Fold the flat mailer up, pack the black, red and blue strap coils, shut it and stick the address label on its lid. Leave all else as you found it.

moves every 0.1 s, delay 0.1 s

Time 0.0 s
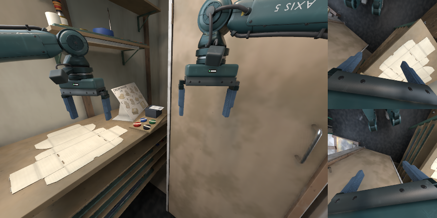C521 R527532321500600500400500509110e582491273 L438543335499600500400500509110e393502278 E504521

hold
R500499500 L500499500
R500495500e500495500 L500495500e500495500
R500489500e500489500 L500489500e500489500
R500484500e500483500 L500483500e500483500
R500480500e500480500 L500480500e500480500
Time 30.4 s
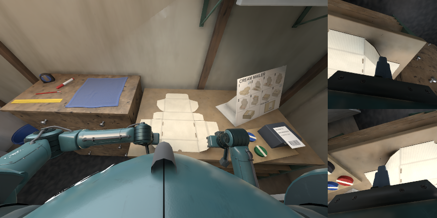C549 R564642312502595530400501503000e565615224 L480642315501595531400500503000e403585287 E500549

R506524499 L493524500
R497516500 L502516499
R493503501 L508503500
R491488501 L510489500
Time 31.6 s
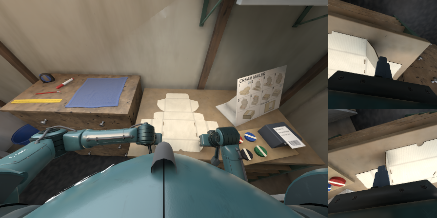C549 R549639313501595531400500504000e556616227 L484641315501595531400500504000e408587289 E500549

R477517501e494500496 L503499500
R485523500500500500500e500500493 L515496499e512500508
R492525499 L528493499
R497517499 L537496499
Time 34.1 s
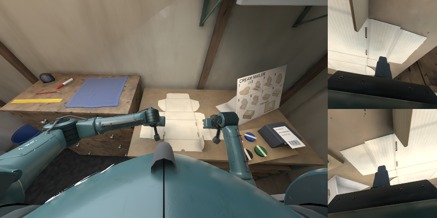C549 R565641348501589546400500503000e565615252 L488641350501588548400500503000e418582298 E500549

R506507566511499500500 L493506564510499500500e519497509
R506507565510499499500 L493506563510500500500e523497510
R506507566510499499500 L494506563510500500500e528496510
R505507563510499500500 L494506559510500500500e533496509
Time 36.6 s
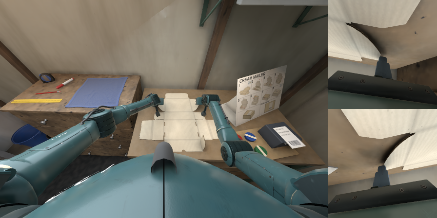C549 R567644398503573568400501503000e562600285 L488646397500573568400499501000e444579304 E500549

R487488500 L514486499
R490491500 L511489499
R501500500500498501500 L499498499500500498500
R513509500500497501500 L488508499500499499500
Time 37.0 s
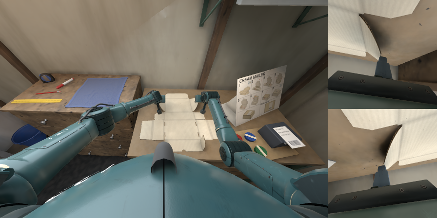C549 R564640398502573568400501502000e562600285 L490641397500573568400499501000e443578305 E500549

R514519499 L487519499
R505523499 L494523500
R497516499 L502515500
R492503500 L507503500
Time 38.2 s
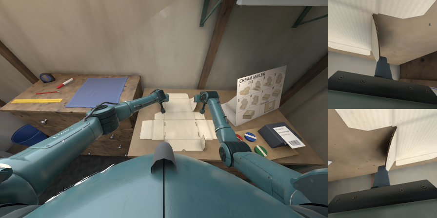C549 R562640398501573568400501500000e561600285 L498639397501573568400501500000e452576305 E500549

L527507496500500487500
R496499500 L521514495500500486500
R485497500 L515520495500500487500
R473494500500500501500 L508522495500501489500
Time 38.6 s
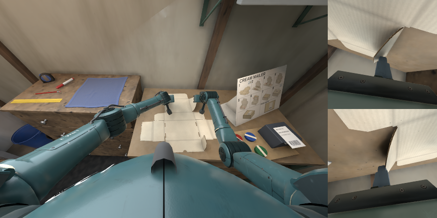C549 R561640398500573568400500500000e560600285 L509643395514572568402519499000e456579302 E500549

R464495499500500506500 L505515496500501493500
R463500499500500511500
R467510499499500514500 L501503499500500499500
R474517500499500514500
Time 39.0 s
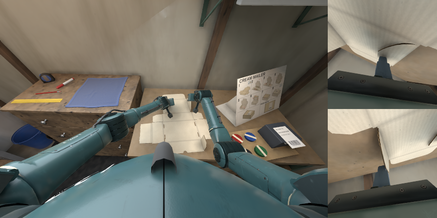C549 R547638398493572569400490500000e554601285 L510647394520570569404527500000e456581301 E500549

R483522500500500513500
R490524500500500511500
R497517499499500507500
hold
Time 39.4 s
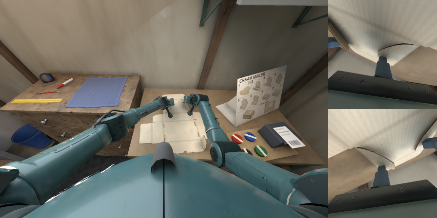C549 R541646398480570568404473500000e553600285 L510647394520570569404528500000e456581301 E500549

hold
hold
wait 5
R508490501 L488495499
R517479501499500499500 L474486497e455500506
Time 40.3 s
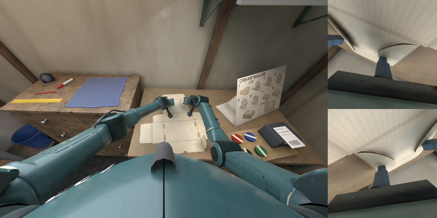C549 R541646398479570568404472500000e554600285 L510647394521570569404528500000e453582301 E500549

R532477499498499498500 L455479496499500501500e436497505
R541484493495498496500 L448479491497500501500e435495501
R538494483491497494500 L455488480492499504500e447494498
R528502475488496492500 L469498470487499507500
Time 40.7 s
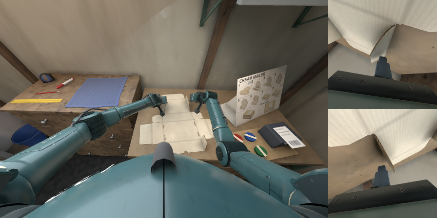C549 R554638396481575564403476499000e562600285 L493640391520572566404527499000e428580302 E500549

R520508471486495491500 L480505465484499508500
R518508471486495491500 L484508465483499508500
R518508470485495491500 L486509465483500508500
R517508470485496492500 L487509465483500508500
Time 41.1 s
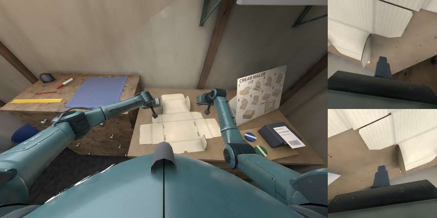C549 R563641384488588547401488496000e567601283 L484642376510587549401515493000e421579301 E500549

R517508472487496492500 L488508467484499508500
R515509475488496493500 L489509470486499507500e499496502
R511512481491497494500 L491513478489499506500e501499501
R506515489494498496500 L494516487493500504500e503503499
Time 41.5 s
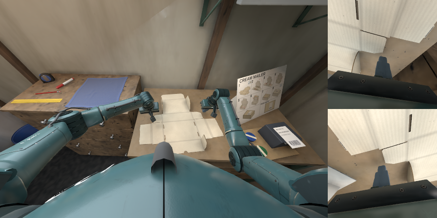C549 R570645373496596529400498492000e570602281 L479646363500595530400503491000e421578301 E500549

R502516495 L498516493
R501511499 L499512498
R500507499 L500507499
R500503500 L500503500
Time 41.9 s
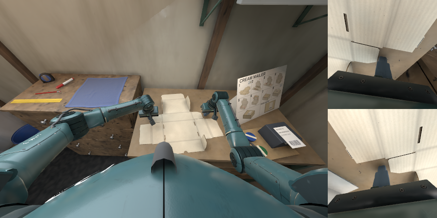C549 R571650371498597526400500491000e570602281 L478651361498597526400500491000e422580301 E500549

hold
hold
R491501501 L506502499
R484500502 L511500498
R485500502 L511500498
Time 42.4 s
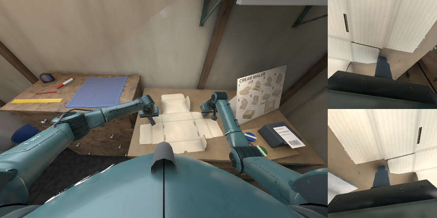C549 R568650371498597526400501491000e569602281 L480651360497597526400499491000e423580301 E500549

hold
R493500501
hold
R493500500 L505500501
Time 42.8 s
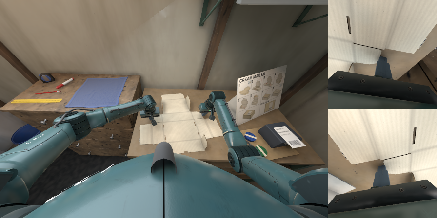C549 R568650371499597526400502491000e568602281 L480651360496597526400498491000e423580301 E500549

R492500497500501502500 L503500506500502498500
R491500493500503502500 L501501512500504498500
R490501492500505502500 L499501517500506498500
R490501492500506502500 L500500518501507498500
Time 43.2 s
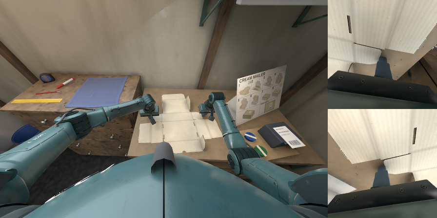C548 R567650369501597526400502496000e568604279 L479651364497597525400499495000e424579302 E500549

R491501496500505502500 L501500513
R493500498
L505500502501501499500
hold
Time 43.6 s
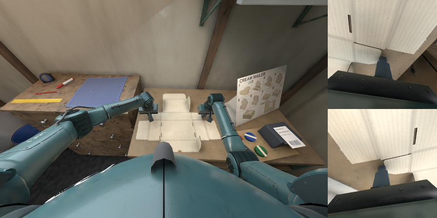C549 R566650367502597526400502500000e567605278 L478651367498597525400498499000e425579302 E500549

L505500501501501498500
hold
hold
R495496501 L505496499
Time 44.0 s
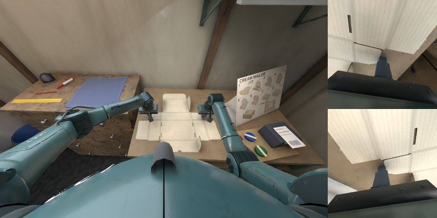C549 R566650367502597526400502500000e567605278 L478651367499597526400499499000e425579302 E500549

R495492502500499502500 L505492498
R494487502 L507487499
R493485501 L509485500
R491485501 L510484500
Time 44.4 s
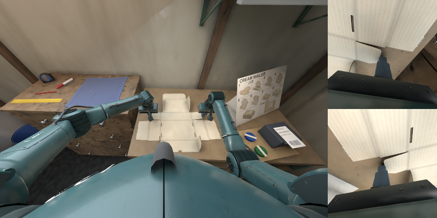C549 R565646368501597526400501500000e567604278 L478647366499597526400499499000e424577303 E500549

R489486501 L512484500
R488487500 L513486500
R490491500 L512490500
R502502500 L499500500e496497500
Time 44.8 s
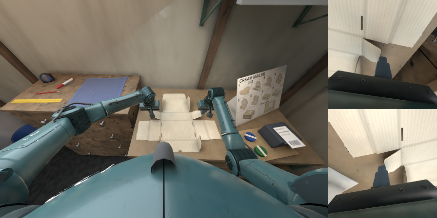C549 R563640368501597526400501500000e566604280 L481641366499597526400499499000e424576304 E500549

R514513501 L487512500
R515523500 L486522500
R506524499 L493525500
R497516499 L503516499
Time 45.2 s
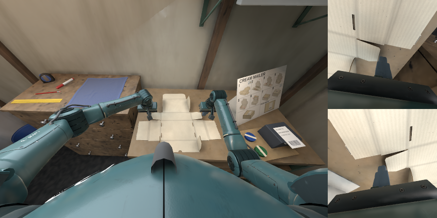C549 R567648368500597526400500500000e568604278 L477649366500597526400500500000e423578302 E500549

R492503500 L508503500
R490488501 L510488501
R488479501 L512479501
R485479500 L516478500500500499500
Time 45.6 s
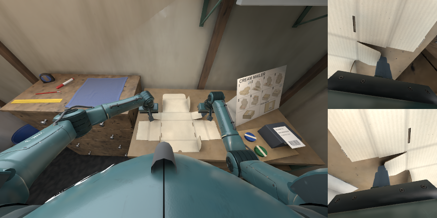C549 R564645368500597526400500500000e566604279 L480646366499597526400499499000e424577303 E500549

R482483500 L517482500
R477487500 L513490500
R470491500500499501500
R466496500500500506500
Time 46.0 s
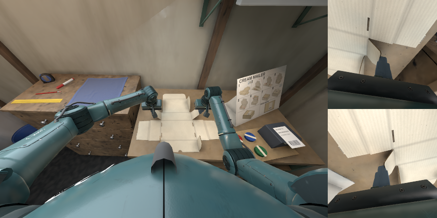C549 R555639368500597526400500499000e562604280 L484641366500597526400500499000e426576304 E500549

R467500500500500511500
R472508500500500513500
R477516500500500513500 L503499500
R485523499500500513500 L515496500
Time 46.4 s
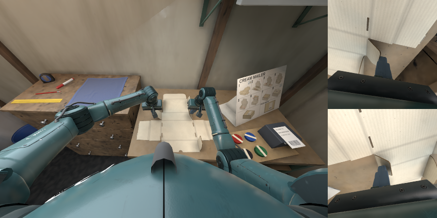C549 R543642368484595526401483499000e557605279 L485641366500597526400500499000e427576304 E500549

R491525499499500512500 L529493501500500499500
R497517499 L538495501500500495500e523498505
R500506500500501502500 L537501501500500490500e517501502
L530510501500500487500
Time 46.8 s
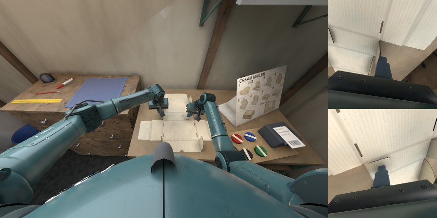C549 R540648368473593526404472499000e557605278 L498639366507596526400507499000e435575306 E500549

R500501500500500500500 L525517501501500486500
L516524500501500488500
L509525500501500489500
L503518500500500493500
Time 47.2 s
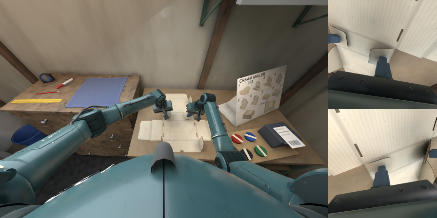C549 R540648368473593526404472499000e557605278 L506647366524593526403525500000e437581303 E500549

hold
hold
hold
hold
R507494500 L490489500
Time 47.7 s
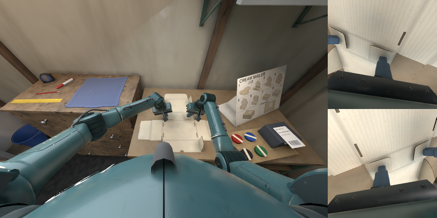C549 R540648368473593526404472499000e557605278 L506649366527593526404528500000e437582302 E500549

R515487500 L479476500500500500536
R524480501 L465470496502499501500
R528479501 L459472488504499504500
R533480502499500499500 L469477477508499508500
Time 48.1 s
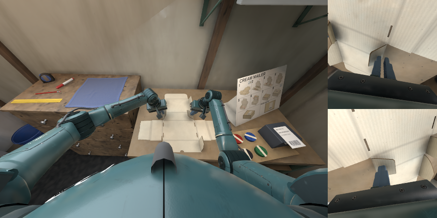C549 R549641368473593526404473499000e562604279 L493638364524593529403526499018e421579301 E500549

R531483501498499497536 L489482466512499511500e474496493
R522485502497499493500 L501485460514498512500
R510485502495499490500 L504486460515498512500
R501486502494499488500 L505489458515498511500
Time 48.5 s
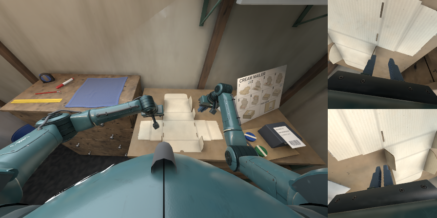C549 R558634368481596521402481499017e566601283 L490631349509588548401510500036e413579298 E500549

R497487502493499488500 L507491456516499509500
R494489502492499489500 L510494454517499507500e512514494
R491490502491499491500 L512498452518499505500e517517493
R486495501490499494500 L514501451519500503500e521522491
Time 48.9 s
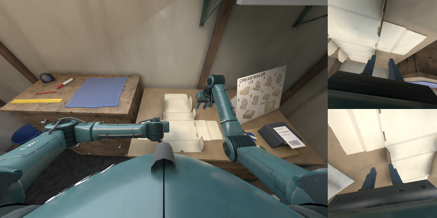C549 R556630369496599510400497500036e563595291 L494629329500574568400501499036e418586295 E500549

R483501500489499496500 L514504451519500502500e523525488
R486512499491499498500 L512515459517500501500e523524485
R491521499494500499500 L510526470514501500500e520521484
R496524499 L505530486508501500500
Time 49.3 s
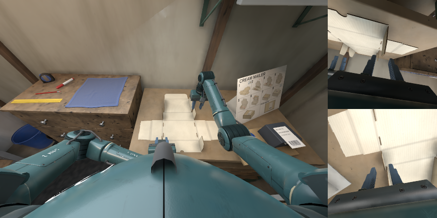C549 R551634369500600497400500499036e559590296 L498635312499555584400500499036e427595289 E500549

R498518500 L502526498
R500510500 L500516502
L500506501
hold
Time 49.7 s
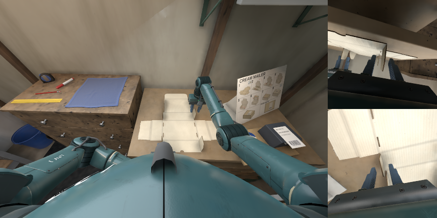C549 R550639369500600496400500499036e558590296 L499642311500553585400501499036e428598286 E500549

hold
R500501500500500500491 L500500501500500500491
L500501501
R501501499500500500491
R500500499500500500491 L500500500500500500491
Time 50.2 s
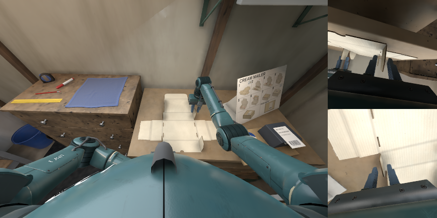C549 R550639369500600496400500499023e558590296 L499642312500553585400500499027e428598287 E500549

R500500500500500500491
R500500500500500500492 L500500500500500500492
R500500500500500500494
L500500500499500500496
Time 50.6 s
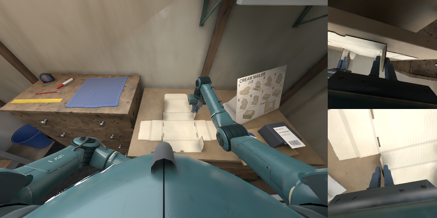C549 R551639369500600496400500499006e558590296 L499642312500553585400501499010e428598286 E500549

R500499499504500501497 L500498503492500500500
R501497497508500501500 L500495506485499500497
R501497495510500500500 L500494507481499500500e492489510
R501497495510500500500 L499494508481499500500e493488511
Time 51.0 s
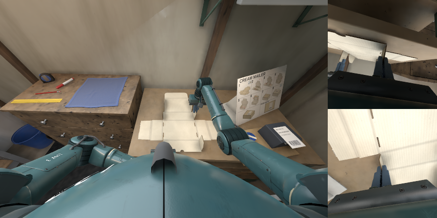C549 R551638368500600504400500499002e560596290 L499640313500565576400500499002e426595289 E500549

R500497496509500500500 L499495509480499499500e493489509
R501497496509500500500 L499496509480498499500e495491507
R501498496509499500500 L499497509481498500500
R501498495510500500500 L499498509481498500500
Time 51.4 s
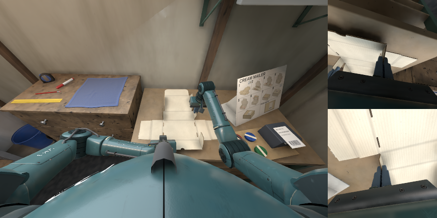C549 R551637366500598518400500499002e562602282 L499638316501584555400501500002e423591292 E500549

R500498495510500500500 L499498509481498500500
R500498495510499500500 L499499509480498500500
R500498496509499500500 L499500510480498500500
R501498496509500500500 L499500510481499501500
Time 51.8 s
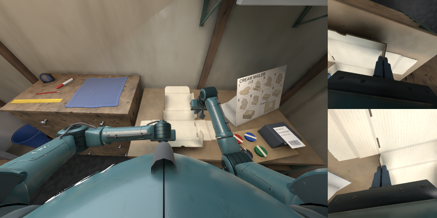C549 R551636364500595532400500499002e563607274 L499638320501596529400501500002e423588295 E500549

R501498495510500500500 L499501509481499501500
R501499495510499500500 L499502509481498501500
R501499495510499500500 L499503508481498501500
R501499495510500500500e500509478 L499504508481499501500
